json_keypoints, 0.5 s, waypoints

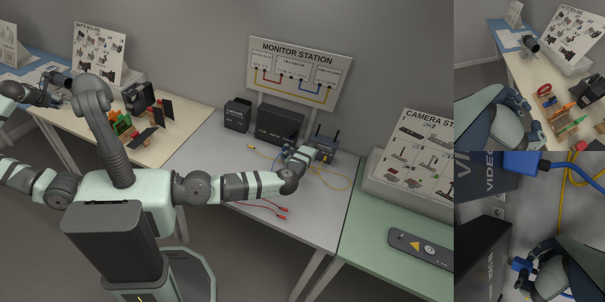R 457 -601 44, 91 41 -10, -12 3 -99, 3, tips 15 27 91, 17 46 92, 5 38 53, -9 37 47. L 472 332 315, 44 -60 -67, -54 -77 33, 11, tips 15 -23 91, 15 -56 92, 5 -37 62, -8 -33 56. Base. Camera -449 -289 955, 70 -3 -71, -3 -100 1
{"right": {"points": [348.5, -649.8, 55.7, 458.9, -601.4, 55.1, 456.1, -600.7, 32.6], "thumb": [15.3, 26.9, 90.6], "index": [16.8, 46.3, 91.6], "middle": [5.5, 38.1, 52.6], "ring": [-8.9, 36.5, 47.2]}, "left": {"points": [418.6, 403.2, 395.0, 463.5, 319.5, 320.0, 480.3, 343.5, 309.7], "thumb": [14.9, -22.5, 90.7], "index": [14.8, -55.7, 91.5], "middle": [5.0, -36.7, 62.3], "ring": [-8.5, -33.5, 55.8]}, "base": [0.0, 0.0, 0.000]}

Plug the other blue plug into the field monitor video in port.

{"right": {"points": [354.6, -655.5, 54.7, 464.0, -605.2, 53.6, 461.5, -604.3, 33.5], "thumb": [17.0, 37.5, 85.6], "index": [17.5, 36.8, 85.8], "middle": [5.5, 38.1, 52.5], "ring": [-8.9, 36.6, 47.3]}, "left": {"points": [418.7, 403.3, 395.0, 463.5, 319.5, 320.0, 480.4, 343.7, 309.6], "thumb": [14.9, -22.6, 90.7], "index": [14.8, -55.6, 91.5], "middle": [5.5, -36.2, 62.4], "ring": [-8.5, -33.5, 55.7]}, "base": [0.0, -0.1, 0.000]}
